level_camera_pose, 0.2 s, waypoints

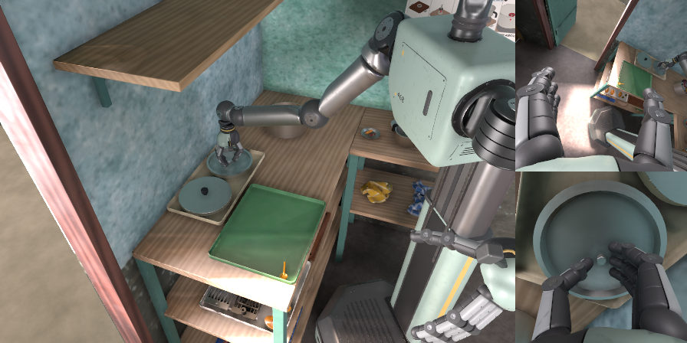R -157 994 1251, -3 100 0, -97 -3 -25, 23, tips 0 -21 145, 23 19 146, 0 19 147, -23 19 147. L 227 501 323, -72 64 29, 14 -27 95, 126, tips 0 76 145, 23 -74 147, 0 -74 147, -23 -74 147. Base. Camera 1026, -3 65 76, 100 4 0
R461748563497600500403497475023t500500500i500500500m500500500r500500500 L557625331428564529514473595126t500500500i500500500m500500500r500500500 B500500500

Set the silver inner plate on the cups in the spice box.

R461750563496600500403497475023r500499499
